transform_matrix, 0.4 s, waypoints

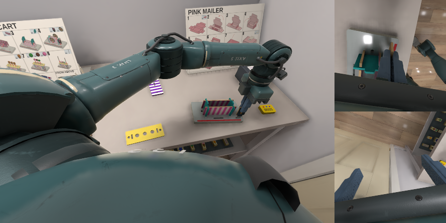R 331 -335 1143, 0 0 -100, 30 95 0, 110. L 523 -49 870, -9 -7 -99, -84 -53 12, 3. Base. Head 31 53. Camera 94 38 1276, 52 31 -80, 51 -86 0
right matrix: -0.955 0.297 0.001 0.331 0.297 0.955 0.001 -0.335 -0.001 0.001 -1.000 1.143; gripper: 0.110
left matrix: 0.539 -0.837 -0.095 0.523 -0.842 -0.534 -0.073 -0.049 0.010 0.119 -0.993 0.870; gripper: 0.003
base: 0.000 0.000 0.000
head: 0.535 0.920

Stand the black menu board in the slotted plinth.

right matrix: -0.955 0.296 0.001 0.331 0.296 0.955 0.000 -0.336 -0.001 0.000 -1.000 1.143
left matrix: 0.531 -0.842 -0.094 0.521 -0.847 -0.526 -0.072 -0.050 0.011 0.118 -0.993 0.865; gripper: 0.000
head: 0.534 0.918
